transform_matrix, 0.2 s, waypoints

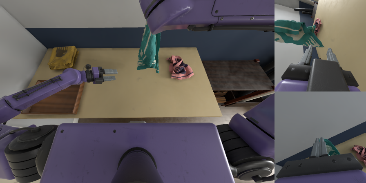R 523 -62 1343, 97 -5 -22, -11 -96 -26, 2. L 436 143 1004, 33 -85 -41, -16 37 -91, 50. Base. Head 0 66. Camera 110 0 1480, 41 0 -91, 0 -100 0
right matrix: 0.201 -0.107 0.974 0.523 -0.280 -0.959 -0.047 -0.062 0.939 -0.263 -0.223 1.343; gripper: 0.002
left matrix: -0.930 -0.158 0.331 0.436 -0.366 0.374 -0.852 0.143 0.011 -0.914 -0.406 1.004; gripper: 0.050
base: 0.000 0.000 0.000
head: -0.002 1.149

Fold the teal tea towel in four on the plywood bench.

right matrix: 0.201 -0.106 0.974 0.523 -0.278 -0.959 -0.047 -0.062 0.939 -0.262 -0.222 1.343; gripper: 0.000
